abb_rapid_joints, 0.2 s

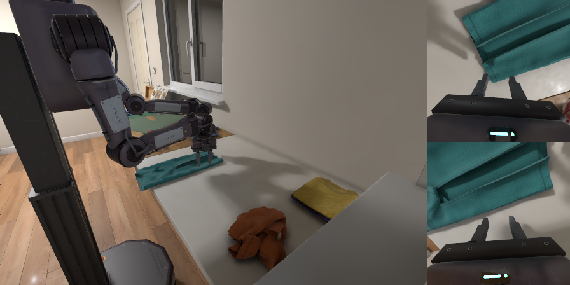R joints 5 -2 -19 89 6 -95 -63, 460 -103 855, -2 0 -100, 97 -26 -2, 46. L joints 34 -6 -13 51 -39 -86 -63, 570 63 859, -2 1 -100, -90 44 2, 46. Torso joints 853. Base. Camera 38 -808 1305, 52 76 -39, 82 -57 -1
T_ROB_R: MoveAbsJ [5.2,-1.6,-18.5,89.0,6.4,-95.1,-62.6], vmax, fine, tool0;
T_ROB_R: g_MoveTo 45.8;
T_ROB_L: MoveAbsJ [33.9,-5.9,-13.1,51.4,-39.1,-86.0,-63.3], vmax, fine, tool0;
T_ROB_L: g_MoveTo 45.7;
Set_torso [853.5];
Set_base [0.0,0.0,0.0];

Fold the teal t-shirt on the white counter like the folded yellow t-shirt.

T_ROB_R: MoveAbsJ [11.9,-4.0,-17.2,80.6,3.9,-94.6,-65.1], vmax, fine, tool0;
T_ROB_L: MoveAbsJ [34.2,-6.0,-12.5,50.8,-35.9,-86.4,-59.9], vmax, fine, tool0;
Set_base [-0.1,0.0,0.0];
